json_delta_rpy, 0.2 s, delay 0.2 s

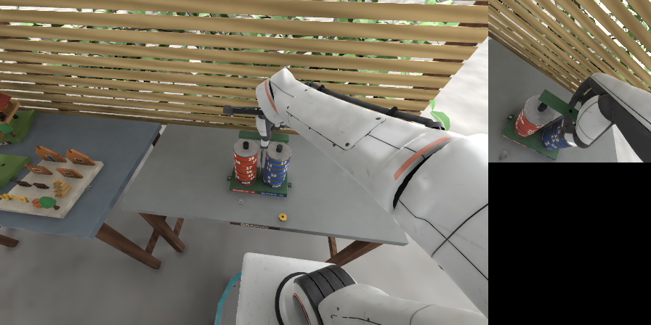R 508 156 277, 5 0 -100, 100 -1 5, 11, tips 24 44 154, 25 88 156, 9 64 89, -14 60 79, -31 59 72. Base. Camera 17 166 736, 63 8 -77, 12 -99 0

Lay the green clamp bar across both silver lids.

{"arm": {"position": {"x": -0.4, "y": -0.2, "z": -15.3}, "grip": 0.00}}
